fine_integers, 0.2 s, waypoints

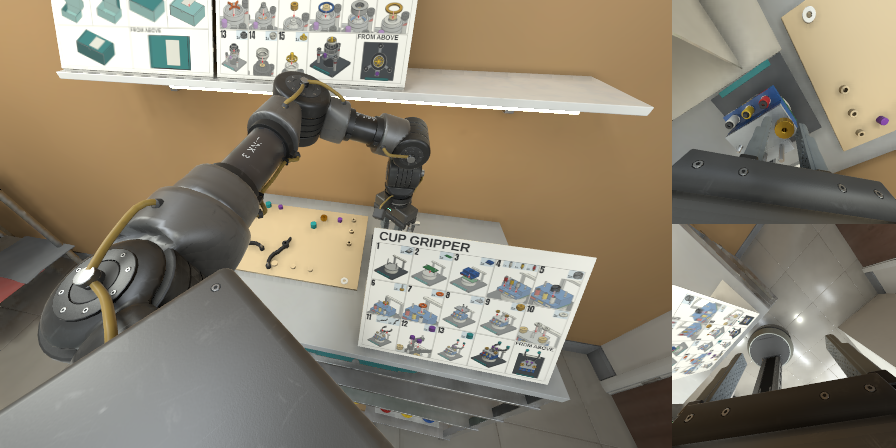R 528 -289 376, 0 0 -100, 0 -100 0, 110. L 578 286 116, -1 0 -100, 18 98 0, 34. Base. Head 44 44. Camera 110 56 638, 52 49 -70, 69 -73 0
52819,-28863,37571,31414,-8,-18,11000,57806,28612,11608,-2849,-31237,56,3444,0,0,0,7594,7691

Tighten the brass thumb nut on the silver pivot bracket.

52822,-28862,37576,31414,-9,-13,11000,57759,28692,11582,-2844,-31236,57,44,5,1,-2,7591,7690
